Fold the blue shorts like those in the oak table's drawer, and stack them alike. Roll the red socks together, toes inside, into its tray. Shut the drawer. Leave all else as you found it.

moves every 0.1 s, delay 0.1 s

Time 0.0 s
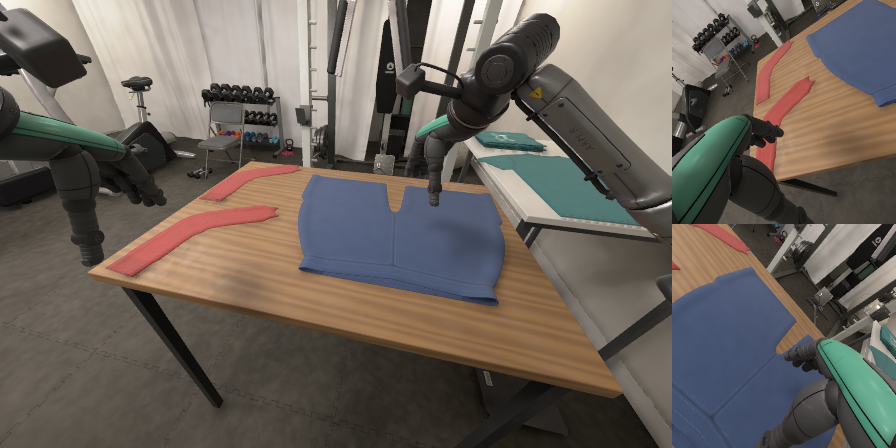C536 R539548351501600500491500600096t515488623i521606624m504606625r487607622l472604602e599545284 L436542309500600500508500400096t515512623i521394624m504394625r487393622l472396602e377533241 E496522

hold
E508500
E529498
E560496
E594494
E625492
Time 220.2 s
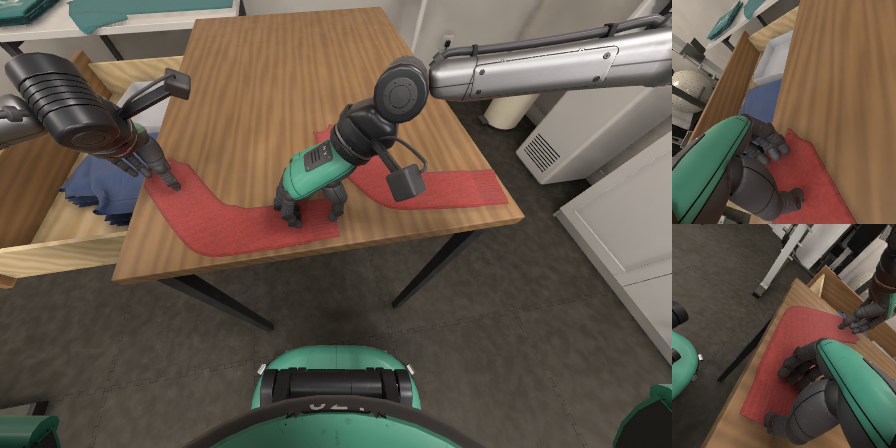C560 R490583301500600500401500484043t515518624i521576625m504576625r488577621l473578610e593515287 L420583326500600500568500426043t515482624i521424625m504424625r487424621l472422609e375531248 E500546

hold
hold
L501500500
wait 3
R500501500 L500501500
R500502500 L500502500
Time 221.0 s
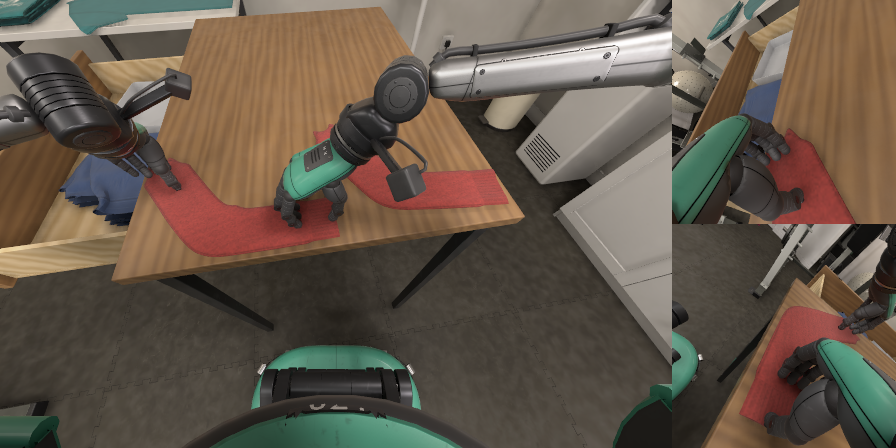C560 R490583301500600500401500484043t515518624i521576625m504576625r488577621l473578610e593515287 L420583326500600500568500426043t515482624i521424625m504424625r487424621l472422609e375531248 E500546

R500502500 L500503500
R500502500 L500504500m500499500
hold
R500502500 Li501500500
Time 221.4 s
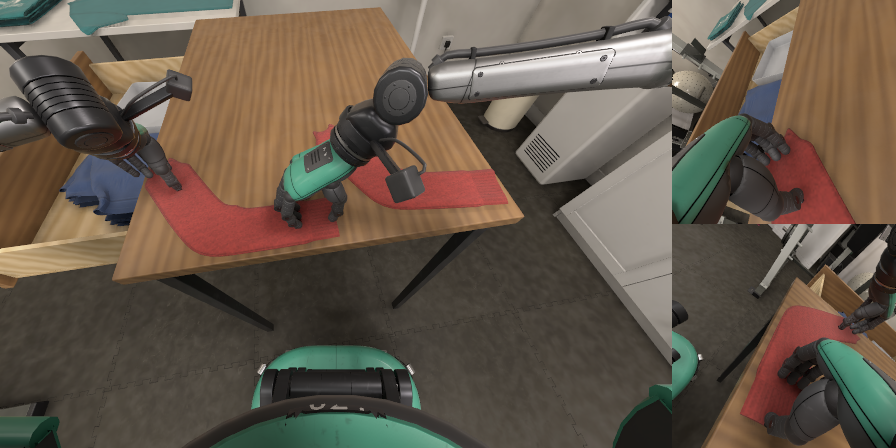C560 R490583302500600500401500484043t515518624i521576625m504576625r488577621l473578610e593515287 L420583326500600501568500426043t515482624i521424625m504424625r487424621l472422609e375531248 E500546

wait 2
R499502500t500505500i500495500m500495500r500495500l499497500 L501503499t500495500i500505500m500504500r500505500l500505500
R498502500 L501503498
R497502500i500495500m500495500 L502503497m500504500r500505500l500505500
R497502499t500505500i500495500m500495500r499496500l500497500 L502503497t500496500i500505500m500504500r500505500l500505500
R496502499i500495500m500495500r499496500l500496500 Lt500496500m500504500r500505500l500505500
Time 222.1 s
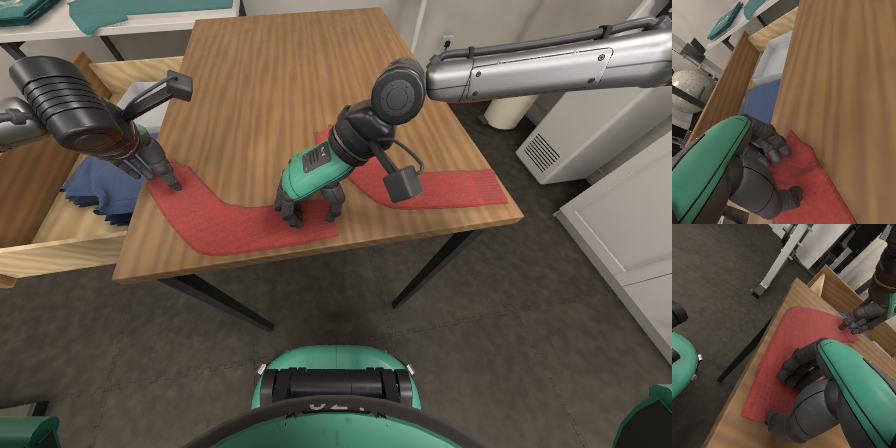C560 R489583302500600500401500484035t515520624i521571625m504571625r488572621l472576610e592515288 L421583325500600501568500426035t515478624i521429625m504428625r487429621l472427609e375531248 E500546

R496502499t501505500i500495500m500495500r500496500 L502503498t500496500i500505500m500504500r500505500l500505500
R496502500500500500500t501505500i500495500m500495500r500495500l500496500 L502503497t500496500i500505500m500504500r500505500l500505500
R497502500t501505500i500495500m500495500r500495500l500495500 L502503497t500496500i500505500m500504500r500505500l500505500
R497502500t500505500i500495500m500495500r500495500l500495500 L502503497t500496500i500505500m500504500r500505500l500505500
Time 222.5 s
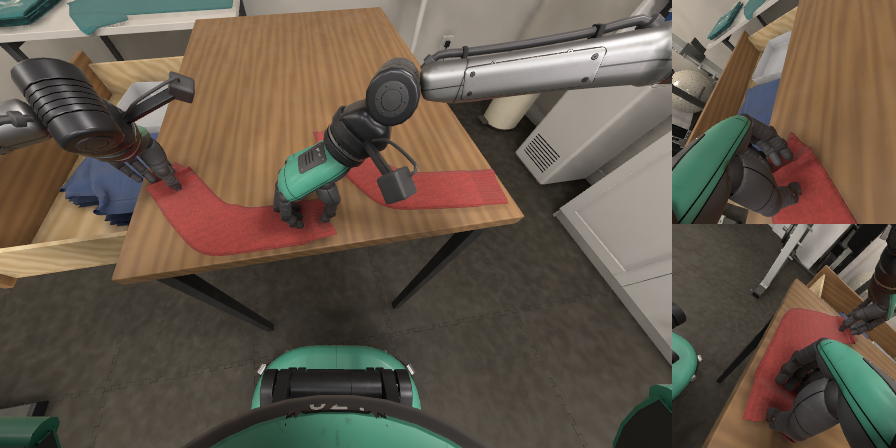C560 R488583301500600500401500484024t515525625i521564625m504564625r487565621l472570610e591514289 L422583324500600501568500426024t515473624i521435625m504434625r487436621l472435609e375531248 E500546

R497502500t500506500i500495500m500495500r500495500l500494500 L502503497t500496500i500505500m500504501r500505500l501505500
R497502500t500506500i500495500m500495500r500495500l500494500 L502503497t500496500i500505500m500504501r500505500l501505500
R496502499t500506500i500495500m500495500r500495500l500494500 L502503497t500496500i500505500m500504500r500505500l500505500
R496502499t500506500i500495500m500495500r500495500l500493500 L502503497t500496500i500505500m500505500r500505500l500505500
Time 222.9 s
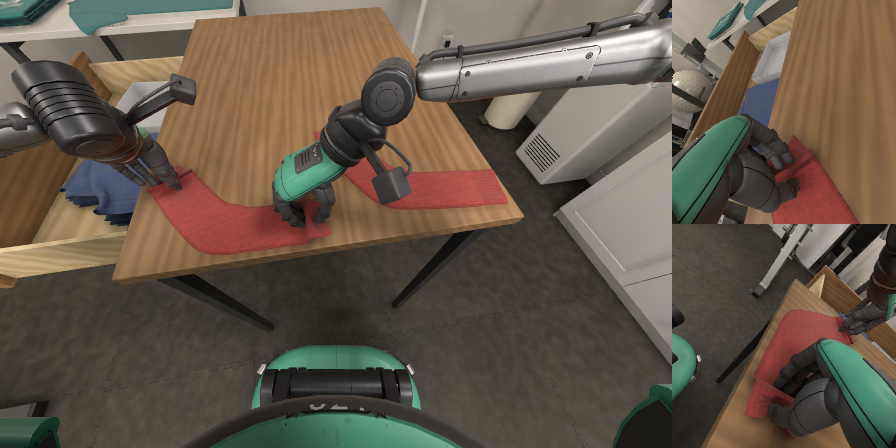C560 R487583301500600500401500484014t515529625i521559626m504559625r487560621l472563610e590514289 L423583323500600501568501426015t515469624i521440626m504439625r487442622l473440609e375531248 E500546

R497502500t500507500i500494500m500495500r500495500l500493500 L502503497t500496500i500506500m500505500r500505500l500505500
R497502500t501507500i500494500m500495500r500495500l500493499 L502503497t500496500i500506500m500505500r500505500l500505500
R497502500t500507499i500494499m500495499r500495500l500493499 L502503497t500496500i500506499m500505500r500505500l500505500
Rt500508499i500494498m500494499r500495500l500494500 Lt500495500i500507499m500505500r500505500l500505500
